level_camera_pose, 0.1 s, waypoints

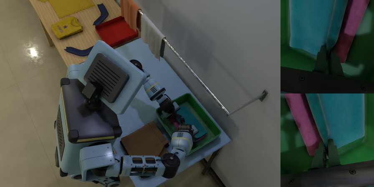R 327 1674 760, 35 91 21, 78 -41 47, 6. L 226 1677 927, 35 91 20, -79 40 -46, 7. Base. Camera 1730, 0 84 55, 100 1 0
R582918440535591521578459547006 L557919482535591520421540454007 B500500500

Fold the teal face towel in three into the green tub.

R582918440535591521578459547005 L556919482535592520421540454005 B499500500
